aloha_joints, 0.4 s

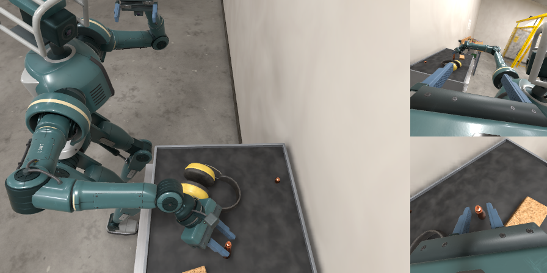R joints -22 113 14 86 -96 44 40, 548 -584 86, 64 -31 -70, -42 -91 2, 36. L joints 64 29 -1 129 -68 76 12, 282 84 322, 3 -100 -7, -100 -4 5, 110. Torso joints 336. Camera 481 -829 838, 2 62 -78, 100 -3 1
[1.118, 0.510, -0.019, 2.255, -1.195, 1.318, 0.215, 1.00, -0.376, 1.974, 0.247, 1.509, -1.683, 0.775, 0.703, 0.33, 0.336]

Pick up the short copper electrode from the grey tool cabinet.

[1.118, 0.509, -0.019, 2.254, -1.194, 1.319, 0.215, 1.00, -0.396, 1.978, 0.251, 1.500, -1.682, 0.760, 0.704, 0.33, 0.336]
